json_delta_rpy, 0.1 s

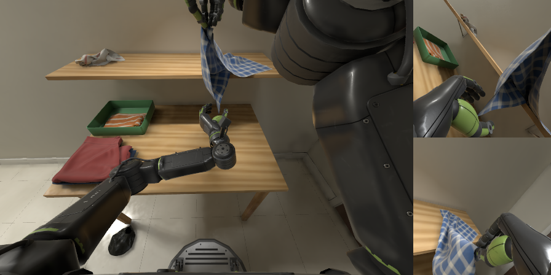R 594 1 556, 40 -27 -88, 65 -59 48, 0, tips 9 36 124, 18 48 124, 5 50 126, -12 47 122, -28 49 109. L 569 -42 287, 90 -43 0, -43 -90 0, 51, tips 15 -13 124, 21 -80 126, 4 -80 125, -13 -80 122, -28 -83 109. Base. Head 0 46. Camera 104 0 604, 69 0 -72, 0 -100 0

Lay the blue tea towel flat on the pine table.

{"left": {"position": {"x": 0.1, "y": -0.5, "z": -0.2}, "grip": 0.52, "thumb": {"thumb_x": -0.1, "thumb_y": -3.1, "thumb_z": 0.0}, "index": {"index_x": 0.0, "index_y": 2.6, "index_z": 0.0}, "middle": {"middle_x": 0.0, "middle_y": 2.5, "middle_z": 0.0}, "ring": {"ring_x": 0.0, "ring_y": 2.6, "ring_z": 0.0}, "little": {"little_x": 0.0, "little_y": 2.7, "little_z": 0.0}}}
